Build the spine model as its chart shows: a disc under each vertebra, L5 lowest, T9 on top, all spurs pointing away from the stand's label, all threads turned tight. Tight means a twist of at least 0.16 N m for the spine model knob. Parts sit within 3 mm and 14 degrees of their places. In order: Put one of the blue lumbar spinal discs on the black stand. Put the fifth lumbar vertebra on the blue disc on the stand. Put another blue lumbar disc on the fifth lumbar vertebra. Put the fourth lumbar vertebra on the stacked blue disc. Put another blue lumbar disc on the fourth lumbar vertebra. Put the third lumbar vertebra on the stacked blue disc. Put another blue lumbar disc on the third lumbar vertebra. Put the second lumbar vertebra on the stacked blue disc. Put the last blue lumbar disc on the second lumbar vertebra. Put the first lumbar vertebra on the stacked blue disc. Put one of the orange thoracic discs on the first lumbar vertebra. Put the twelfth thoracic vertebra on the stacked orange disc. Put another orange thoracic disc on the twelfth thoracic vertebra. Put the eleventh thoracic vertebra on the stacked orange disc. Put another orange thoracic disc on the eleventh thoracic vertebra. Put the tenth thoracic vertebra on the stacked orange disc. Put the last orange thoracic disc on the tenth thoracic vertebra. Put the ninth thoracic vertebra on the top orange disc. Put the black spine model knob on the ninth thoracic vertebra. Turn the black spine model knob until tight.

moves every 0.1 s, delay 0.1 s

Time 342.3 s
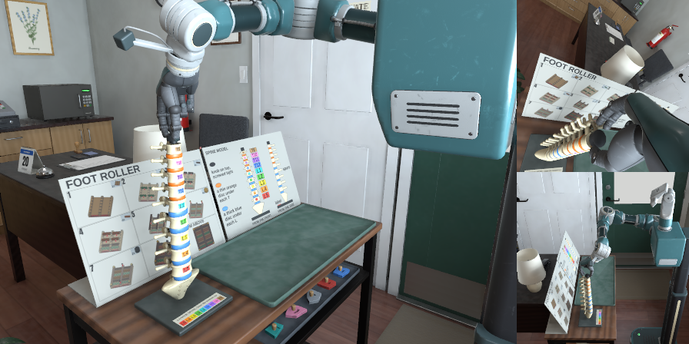C517 R452535433500600500439500579033t514523624i523571625m507571625r490541566l479539559e524474474

R502500499500457501500
R501500500500468501500
R500500499499483500500
R499500498499494500500
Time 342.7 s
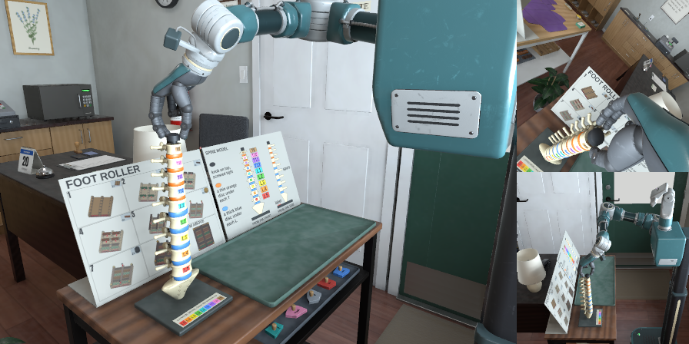C517 R453535433500600500409500542033t514523624i523571625m507571625r490541566l479539559e532475483

hold
hold
R501500499
Rm500499500
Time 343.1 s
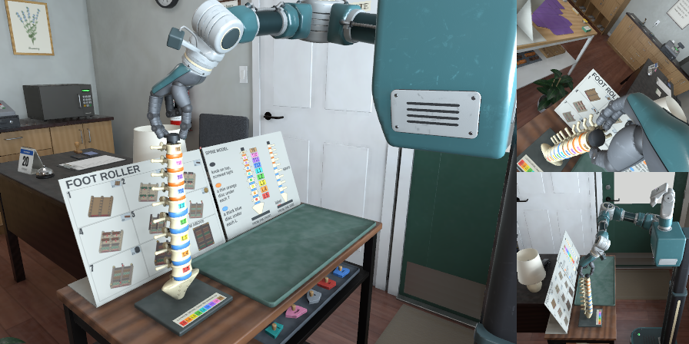C517 R453535433500600500409500542033t514523624i523571625m507571625r490541566l479539559e532475484

Rt501504500i500496500m500495500
Rm500495500
Ri500496500m500495500
Rt500499500i500496500m500495500
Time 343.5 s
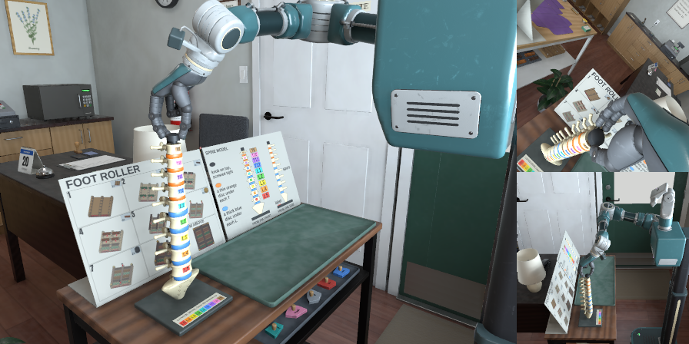C517 R453535433500600500409500542027t515526624i523568625m507567625r490541566l479539559e532475484

Ri500496500m500495500
Ri500496500m500494500
Ri500495500m500494500
Rt500501500i500499500m500499499
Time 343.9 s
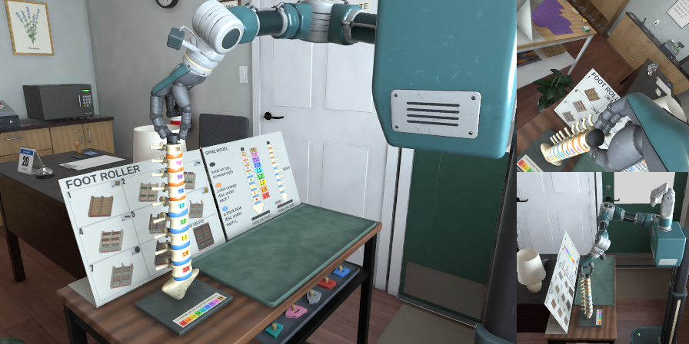C517 R453535433500600500409500542023t515524624i523564625m507562626r490541566l479539559e532475484

Rt501513497i499495498m499495497r500500499l500500499
Rt502523493i499491496m499490494r500500497l501500497
Rt503527491i498487495m499487494
Rr500500497
Ri498486495m499487494r500500497l500500498
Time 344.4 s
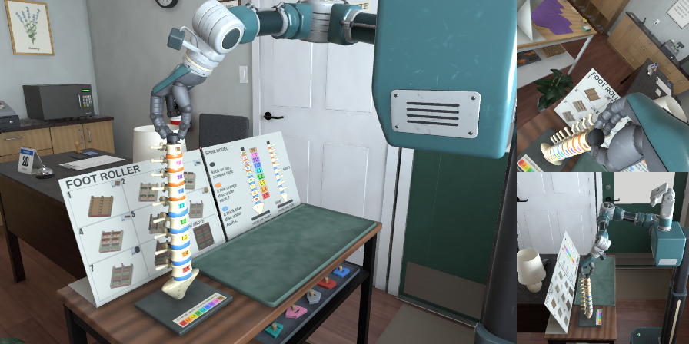C517 R453535433500600500409500542019t514528623i524563625m506560625r490541563l479539557e532475484

Rl500500498
Rr500500497l500501498
Rr500500497l501501498
hold
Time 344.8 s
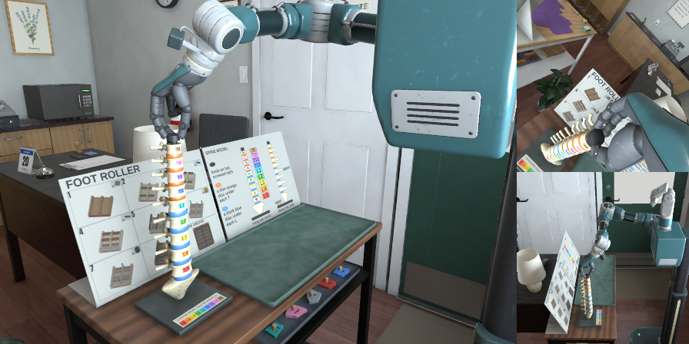C517 R453535433500600500409500542018t514528623i524563625m505560625r490540559l479540554e532475484

Rt504525491r500501497l500501498
hold
R499500497
Ri497486495r499501499l500501499
hold
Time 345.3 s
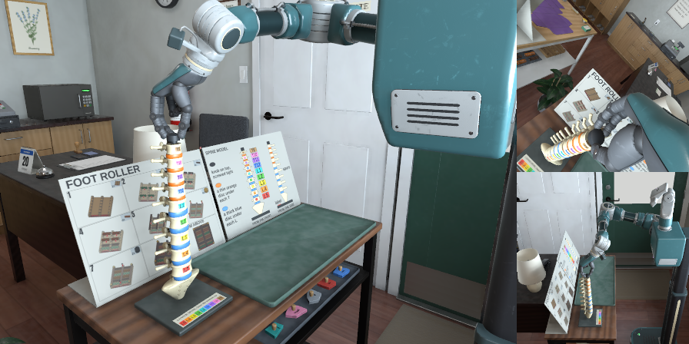C517 R453535433500600500409500542018t514528623i524562625m505560625r491541557l479541552e532476483

hold
R500502495501506500500
R501503493501513500500
R501503493500520500500e487497485
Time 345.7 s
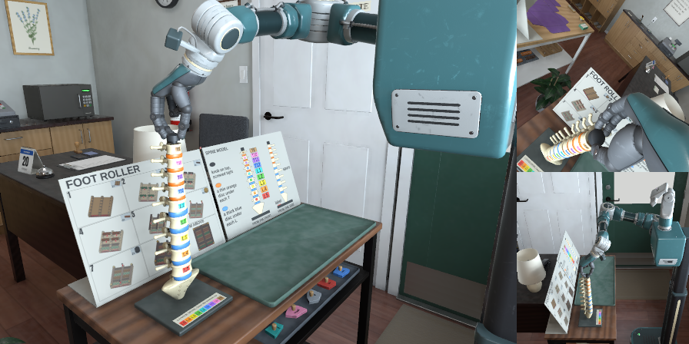C517 R453535433500600500412500547018t514528623i523563625m505560625r490542556l478542551e531475483

R501503494500524500500e485497482
R501503494500527499500e484499480
R501503494500527499500e484502480
R501503494500523499500e486502482
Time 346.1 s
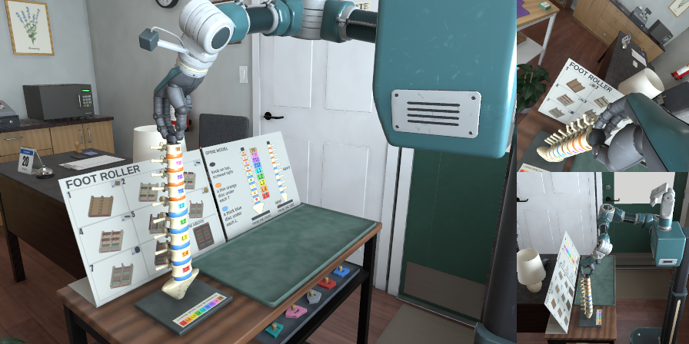C517 R453535433500600500433500574018t513529623i523563625m505560625r490542556l478542551e526474476

R501503494500519500500
R501503495499519500500
R501503495499521499500e488510485
R500503495500522499500e488513485
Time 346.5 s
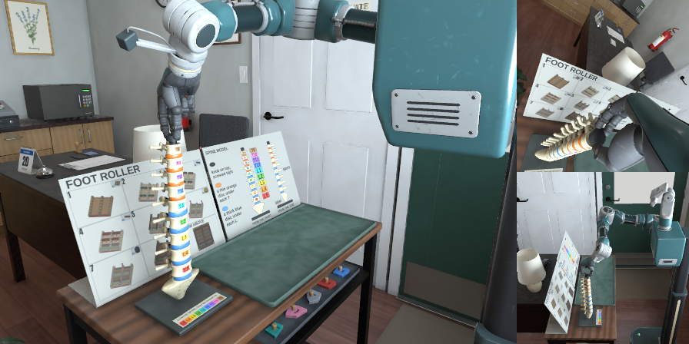C517 R453535433499600500457500590018t513529623i523563625m505561625r490542556l478542551e521474470

R500503494500522499500e488512484
R500503494500523500500e489508483
R500503495499523500500
R500503495499523500500t509524492i498485495m501485494r500501499
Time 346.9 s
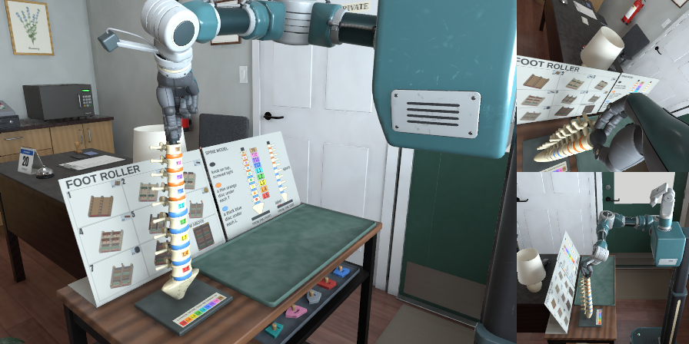C517 R453535432500600501487499599018t511529623i523563625m505562625r490542556l478542551e516478464

R500502495499523499500
R500502495500523499500e491505482
R500502495500523499500e493498482
R500502496500523500500t513523493i497485495m498484493e494493482
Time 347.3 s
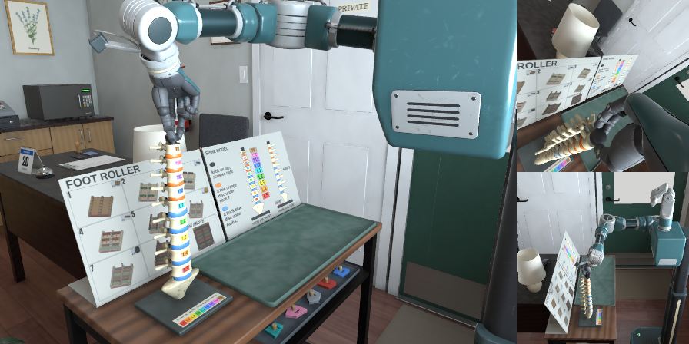C517 R453535432500600500518500598017t509531623i525562625m507563626r490543556l478542551e512480458

R499502496499522500500e495491482
R499501497499515500500t515522493i496484494e497494488
hold
Rt516522492m499483492
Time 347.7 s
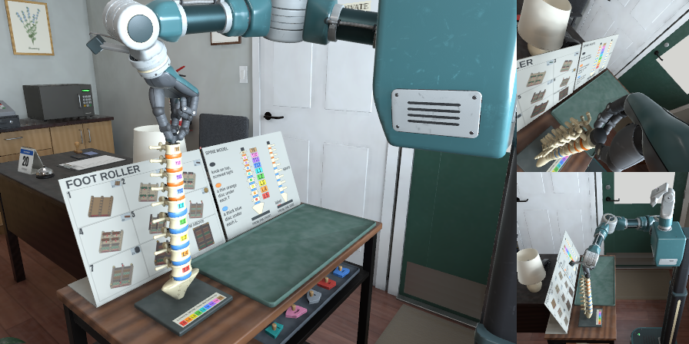C517 R453535432500600500541500591016t508531623i524562625m506562626r490543556l478542551e510477452

hold
Rt512517495i498487496m500487495
Rt505506499i499496499m501496499
R500500496t500499500i500501500m501501500
Ri500501500m500501500
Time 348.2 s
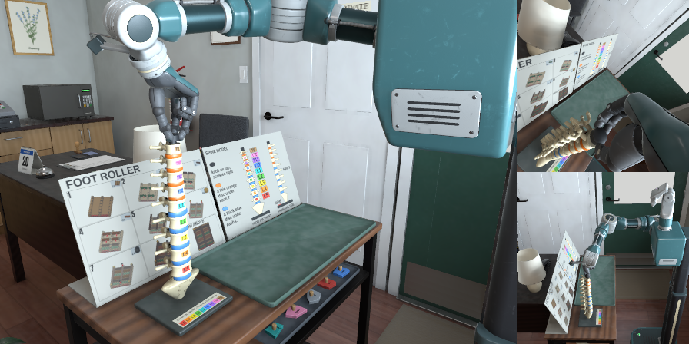C517 R453535432500600500541500591018t508531623i524564626m506563626r490543556l478542551e510477452

R500498496t500498500i500501499m499501499
R500492496t500497500i499501499m499500499
R501484497t501494500i499504499m500504498r500499501l500499501e502486496
R506474499t504488501i499510500m501510498r500499502l500500503e506475498
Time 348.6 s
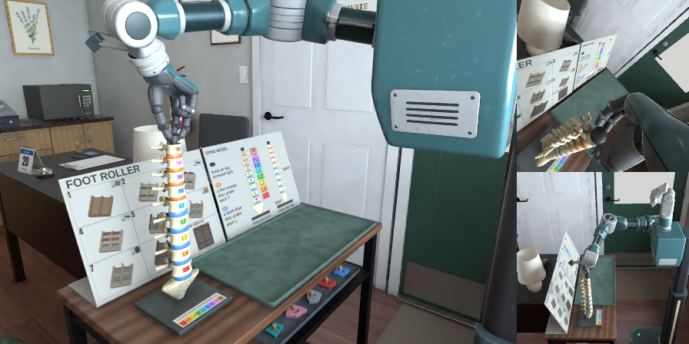C517 R452534432500600500542500591025t508529623i524568625m505569627r490543556l478542551e510476452

R513468502t505484501i500515500m501516498r500500505l501498505e510469503
R529471509t505485501i500514500m500514500r500499504l500499503e517471520
R543478515500500500500i500508500m500508500r500499507l501498505e524474534
R553485519e530476540
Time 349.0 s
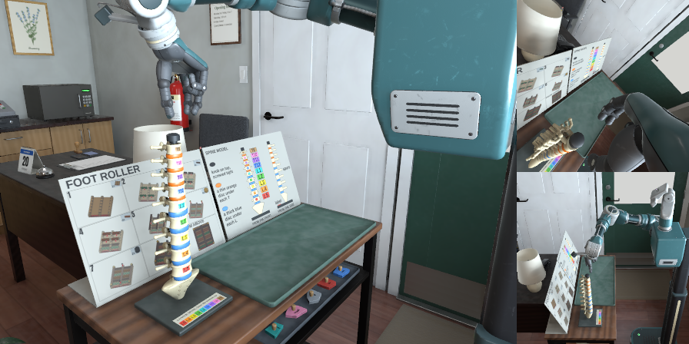C517 R460522433500600500542500591056t513512624i524583625m506583625r490541560l478540555e515465454

R556487519r500499504l501499503e535468533
R554489517r500500502l500500502e539459522
R548490514t501500500l500500501e539456511
R536493510r500500501e532464503
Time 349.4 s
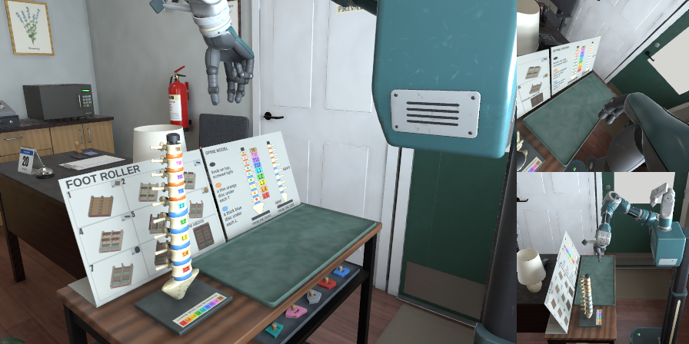C517 R482517440499600500542501591060t514509624i524584625m506585625r490540565l479539559e530451467

R524495507e522475498
R511498503e511488498
hold
hold
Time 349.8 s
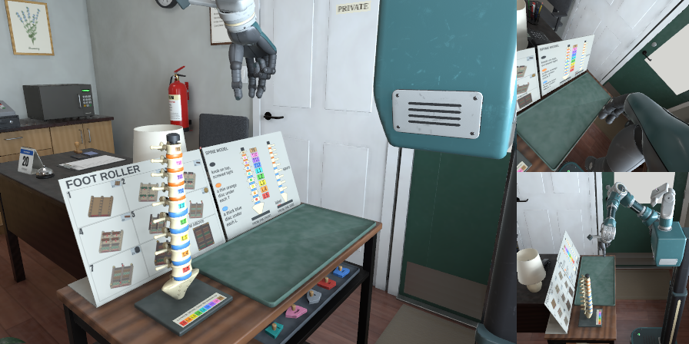C517 R490516443500600500542501591060t515509624i524584625m506585625r490540566l479539560e540440467

hold
hold
hold
hold
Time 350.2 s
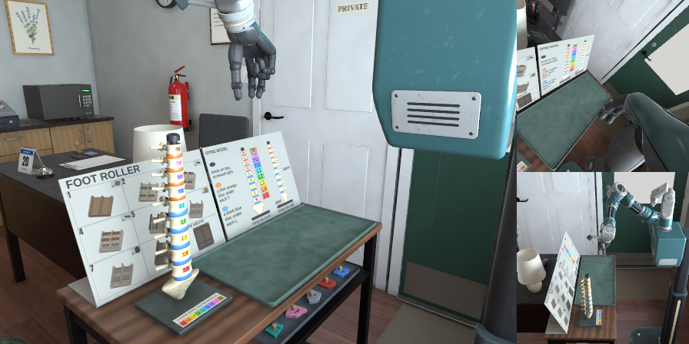C517 R490516443500600499542500591060t515509624i524584625m506585625r490540566l479539560e540440467

hold
hold
hold
hold
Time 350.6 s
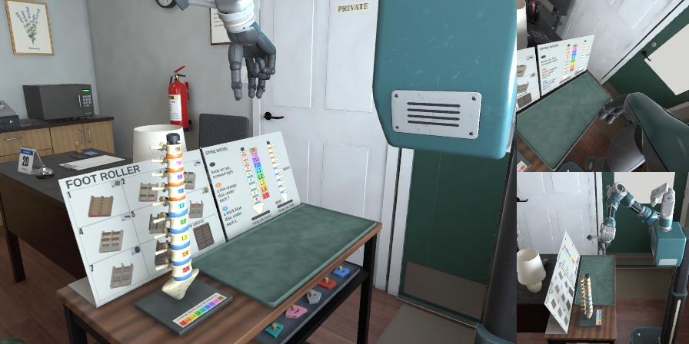C517 R490516443500600499542500591060t515509624i524584625m506585625r490540566l479539560e540440467

hold
hold
hold
hold
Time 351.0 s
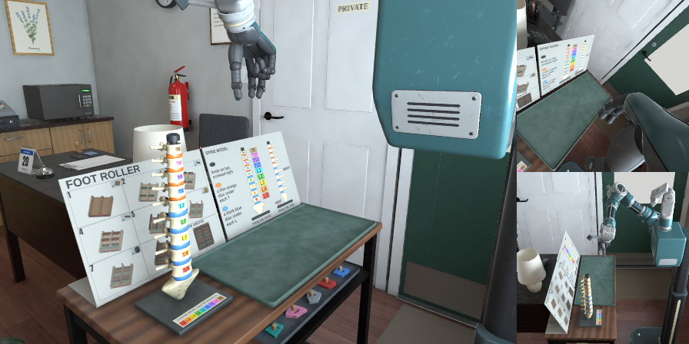C517 R490516443500600499542500591060t515509624i524584625m506585625r490540566l479539560e540440467

done
